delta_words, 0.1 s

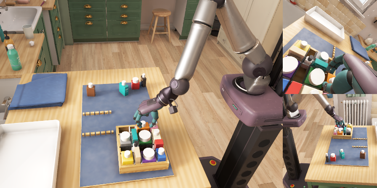R 63 743 717, 0 100 -1, -100 0 1, 31, tips 15 24 124, 24 70 125, 6 71 125, -10 40 66, -21 39 59. Base. Camera 872, 4 63 78, 100 -6 0

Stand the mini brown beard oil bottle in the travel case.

R left 48 away 54 cw 7 close 2t500499500i500499500m500499500r500500500l500500501 B500500500
